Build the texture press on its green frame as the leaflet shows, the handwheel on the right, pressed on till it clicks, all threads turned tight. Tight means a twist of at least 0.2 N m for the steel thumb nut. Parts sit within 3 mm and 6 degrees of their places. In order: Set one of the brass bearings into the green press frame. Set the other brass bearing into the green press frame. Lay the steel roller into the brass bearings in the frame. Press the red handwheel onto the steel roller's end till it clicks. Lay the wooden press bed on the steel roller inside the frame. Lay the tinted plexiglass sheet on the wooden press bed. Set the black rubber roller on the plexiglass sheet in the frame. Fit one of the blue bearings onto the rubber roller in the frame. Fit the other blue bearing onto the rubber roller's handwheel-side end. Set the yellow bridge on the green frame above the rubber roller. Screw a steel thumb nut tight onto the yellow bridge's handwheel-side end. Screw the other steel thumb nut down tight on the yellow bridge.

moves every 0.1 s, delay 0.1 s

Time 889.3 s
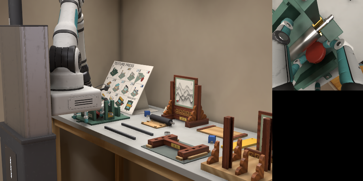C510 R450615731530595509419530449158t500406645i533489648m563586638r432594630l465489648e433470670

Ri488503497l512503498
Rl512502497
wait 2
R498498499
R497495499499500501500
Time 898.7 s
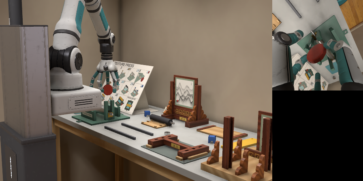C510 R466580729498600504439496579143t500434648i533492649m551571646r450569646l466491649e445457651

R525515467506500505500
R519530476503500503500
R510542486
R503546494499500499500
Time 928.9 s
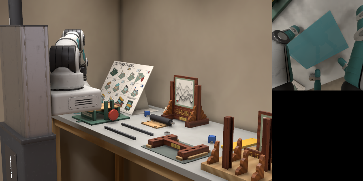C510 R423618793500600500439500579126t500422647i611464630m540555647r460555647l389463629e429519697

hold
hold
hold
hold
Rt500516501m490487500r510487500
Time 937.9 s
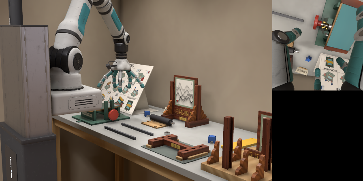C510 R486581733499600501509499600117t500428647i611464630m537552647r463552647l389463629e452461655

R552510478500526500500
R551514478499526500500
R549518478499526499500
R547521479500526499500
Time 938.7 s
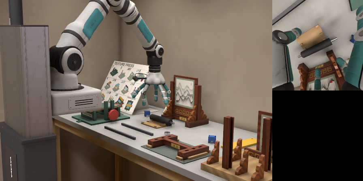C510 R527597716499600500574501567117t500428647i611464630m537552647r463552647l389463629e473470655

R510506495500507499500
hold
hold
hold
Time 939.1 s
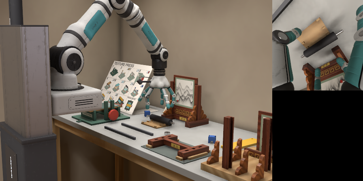C510 R531600714500600500580500560117t500428647i611464630m537552647r463552647l389463629e477472656

hold
Rt500515501m495493500r505493500
Rt500525501
Rt500516504
Rt500514503
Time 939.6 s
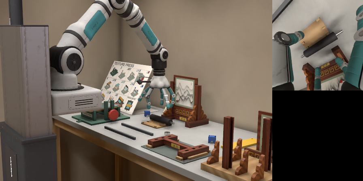C510 R531600714500600500580500560100t500442648i611464630m534547647r466547647l389463629e477472656

Rt500515502
Rt500519500
Rt500520498
Rt500520496
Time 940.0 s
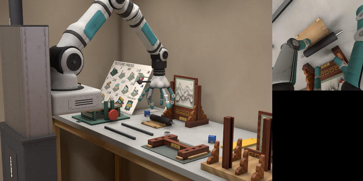C510 R531600714500600500580500560083t500462651i611464630m532545647r468545647l389463629e477472656

hold
hold
hold
R500513498
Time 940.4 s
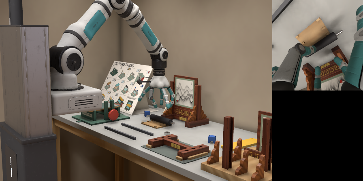C510 R531600714500600500580500560071t500481647i611464630m532545647r468545647l389463629e477472656

R500528497
R501535497500499500500
R501533498501499500500
R500525498
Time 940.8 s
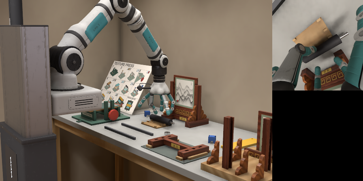C510 R531609713500600499579500561070t500482647i611464630m532545647r468545647l389463629e480477659

R499516498
R499507499
hold
hold
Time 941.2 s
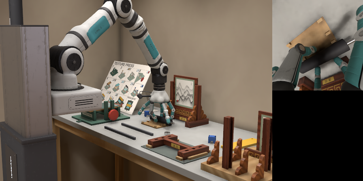C510 R531618713500600500579500561070t500482647i611464630m532545647r468545647l389463629e482482661

hold
Rt500512499m493489500r507490500
hold
Rt500511498m493490500r507490500
Rm495493499r505493499
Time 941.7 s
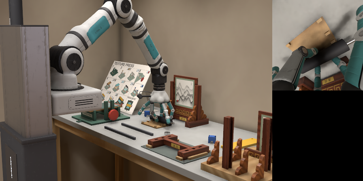C510 R531618713500600500579500561053t500491646i611464630m528538647r472538647l389463629e482481661

Rt500508496m493490499r506491499
Rt500511493m492489498r507490498
Rt500514491m493490498r506490498
Rt500516490r505491498
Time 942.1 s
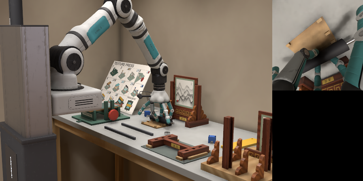C510 R531618713500600500579500561047t500492647i611464630m525535648r475535648l389463629e482481661

Rt500516489m495490497
Rt500517489
hold
hold
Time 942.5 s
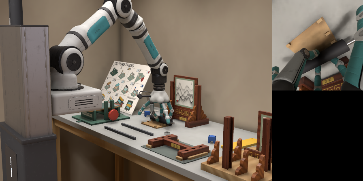C510 R531618713500600500579500561047t500494645i611464630m525536648r475536648l389463629e482481661

R501495499
R501489499
R500482499
R499478499
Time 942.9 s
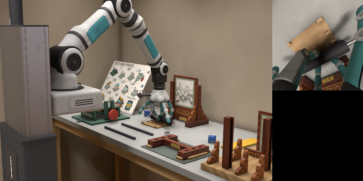C510 R531616713500600500579500561048t500495645i611464630m526537648r475538648l389463629e482481661

R499472499
R500469499
R500472499
R500478498
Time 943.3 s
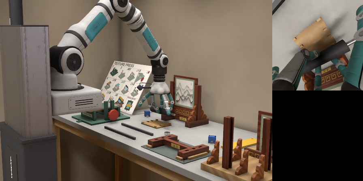C510 R531605713500600500579500561048t500495645i611464630m526538648r475538648l389463629e479475657

R499487498
R500494499
hold
hold
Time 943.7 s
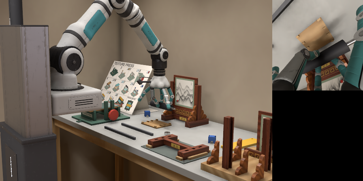C510 R531600713500600500579500561048t500495645i611464630m526538648r475538648l389463629e477472655

R490491502
R479482505
R470474509
R465472511501500499500
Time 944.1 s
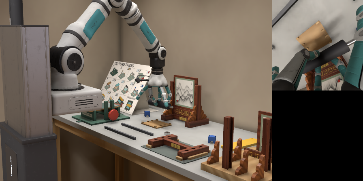C510 R527596715500600500579500561048t500495645i611464630m526538648r475538648l389463629e474470655

R462472513
R460475512
R458478513500500500500
R457480514500500499500
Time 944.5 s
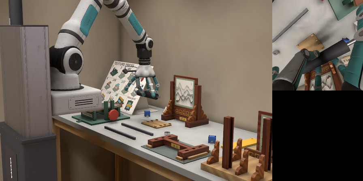C510 R511586721501600501579499561048t500495645i611464630m526538648r475538648l389463629e463463652

R456483514
R456486514501500500500
R455490514501500500500
R455492514
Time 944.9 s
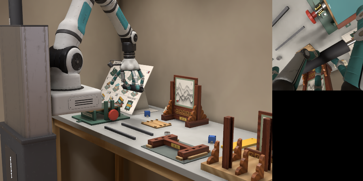C510 R492579727502600501579497561048t500495645i611464630m526538648r475538648l389463629e454459651

R454495515501500499500
R454498515
R454500515
R454502514
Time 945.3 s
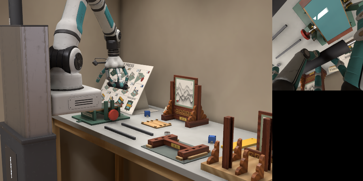C510 R472577735504600502579496561048t500495645i611464630m526538648r475538648l389463629e446458652

R455506514501500500500
R460511513501500499500
R474517508
R489518502
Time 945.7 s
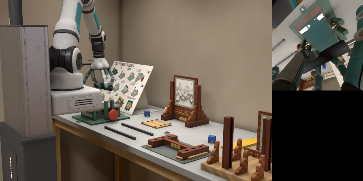C510 R454581741505600502579495561048t500495645i611464630m526538648r475538648l389463629e440460657

R499511499
R501503498
R500499498
hold
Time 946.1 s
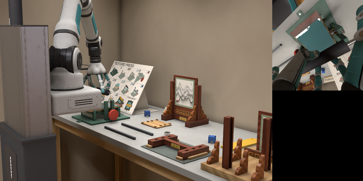C510 R451586742505600502579495561048t500496645i611464630m526538648r475538648l389463629e439462660

R500499499
R500508498
R500517498501501500500
R499525498
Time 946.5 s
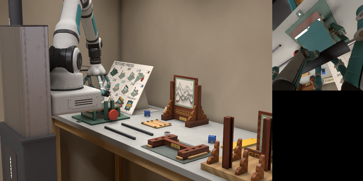C510 R451589742505600502579495561048t500496645i611464630m526538648r475538648l389463629e439462661

R500527498
R500521498
R500513499
R500508499
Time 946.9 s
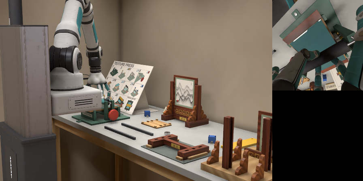C510 R451599742505600503580495560048t500496645i611464630m526538648r475538648l389463629e440466666

R500506498
R500502499
hold
R499499499
hold
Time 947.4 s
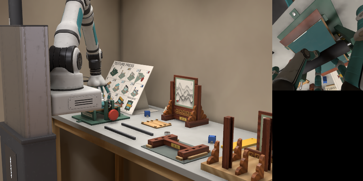C510 R451602742505600503580494560048t500496644i611464630m525538648r475538648l389463629e440468668

Rt500490502m507510500r493509500
Rt500490500m509511500r492512500
Rm510512501r491513501
Rt500492501m506507499r494507499
R500500498t500497502m501500499r498500499
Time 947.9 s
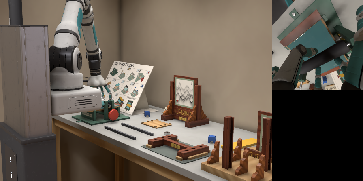C510 R451602742505600503580494560073t500486645i611464630m534549649r467549649l389463629e440468668

Rt500500502m499497498r500497498
Rt500502501r501497499
Rt500502500
hold
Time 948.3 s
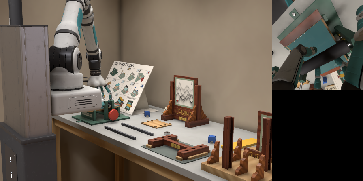C510 R451602742505600503580494560071t500485647i611464630m534547647r466547647l389463629e440468668

R500498499
hold
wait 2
R500487499
R500475499
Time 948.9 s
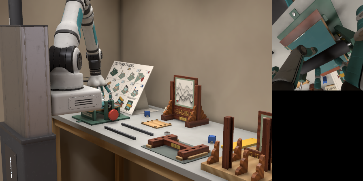C510 R451602742505600503580494560071t500486647i611464630m534547647r466547647l389463629e440467667

R500470498
R499475498
R499485499
hold
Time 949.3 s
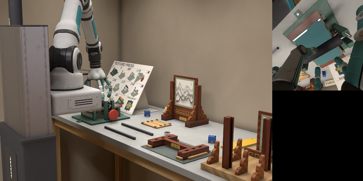C510 R451592742505600503580494560071t500486647i611464630m534547647r466547647l389463629e440463662

hold
hold
hold
Rt500489504m503504501r497503501
Rt500469508i501500499m509512502r492510501l499500500
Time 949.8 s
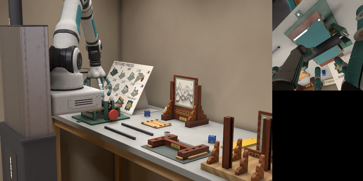C510 R451591742505600503580494560071t500485647i611464630m534547647r466547647l389463629e439463662

Rt500446505i500500501m512517502r485520501l500500501
Rt500442497i499500502m516521499r484521499l500500501
Rt500465496i499500501r489515498l499500500
Rt500480495i501500499m506509498
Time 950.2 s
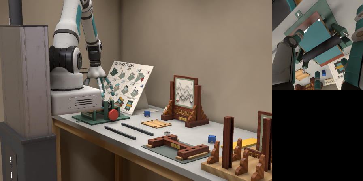C510 R451591742505600503580494560146t500425652i611464630m549567649r450568648l387463629e439463662

Rt500490497r498503499
Rt500492496
R501497498t500501498m499499500r501499500l499500499
R505487496500498501500t500508499m497496500r503496500
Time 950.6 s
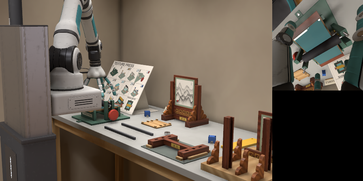C510 R451591742505600503580494560158t500411647i612464629m552573647r447572647l388464630e439463662

R512477492500497501500t500512500m496493500r505494500
R528474483500497501500t500510499m495492499r506493499
R541479475499496500500t500507499m494492499r506492499
R549486471499496500500t500505500m494492499r506492499
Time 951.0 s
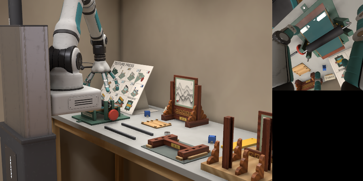C510 R459582737503600503577496563140t500425647i612464629m547564647r454564647l389464631e441459656

R552493470499496501500t500504501m494492500r506492500
R553498471500496501500t500504500m494492500r506491500
R554501474500496500500t500506500m494491500r506491500
R555506483499496500500t500507500m493491500r506491500
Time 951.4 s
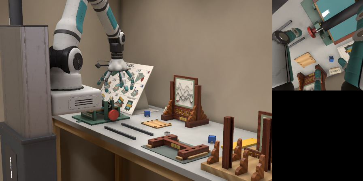C510 R482580725502600503573497568119t500430647i612464629m539554647r461554647l389464631e448456648

R555512495499495500500t500507500m493491500r507491500
R550519512499495500500t500507500m493491500r507490500
R543523526499495501500t500508500m493491500r507490500
R534526537500496501500t500508500m493490500r507490500
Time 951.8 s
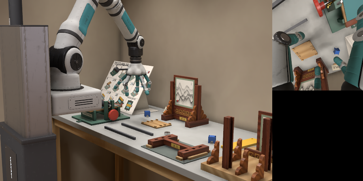C510 R504586726500600501568499573095t500439647i612464629m531543647r469543647l389464631e459462653

R527527544500496500500t500508500m493490500r507491500
R521527546500496499500t500509500m493490500r507491500
R518525544501497500500t500510500m493490500r507491500
R514519535501498500500t500511500m493491500r507490500
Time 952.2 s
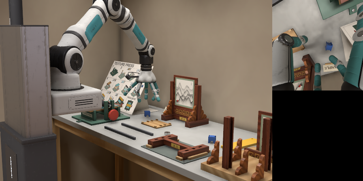C510 R516598744499600500563501577069t500450647i612464629m523532647r477532647l389464631e470479668

R509513524501498500500t500511500m497495500r503496500
R504506512t500511500m497495500r503496500
Rt500511500r502497500
Rt500501499m499499499r501498499
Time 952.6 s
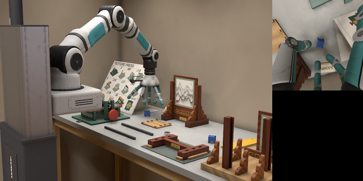C510 R520604753498600501562501579048t500464647i612464629m518524647r482525647l389464631e474492676

R499498499t500507497i499500501m495493497r505493497l500500499
Rt500502500i501500500m499499500r500499500l498499498
Rt500503501
Rt500502501
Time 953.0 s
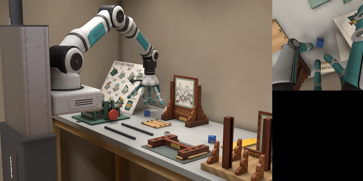C510 R520603753498600501562500579039t500470646i613463629m515521646r485521646l390464632e474492676

R499498500t500505498i498500501m498497498r503496498l499500499
Rt500502500i499500500m501501500r500501500l499500499
R500499499t500500501
Rl498499498
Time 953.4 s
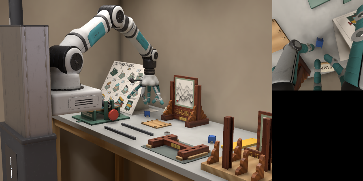C510 R519603754498600501562500579037t500473646i611464630m515521646r485521646l389464631e474492676

Ri501500500
R496499491500504500500
R491499479500512500500
R486498464500520500500
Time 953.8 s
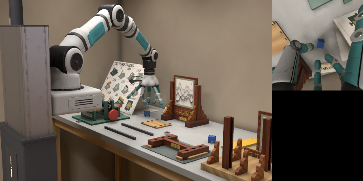C510 R518604752498600501565500576040t500472647i613463629m516522646r484523646l387463629e474491676

R481498450499527500500
R478498443499532500500
R477499441499534500500
R477499442499535500500
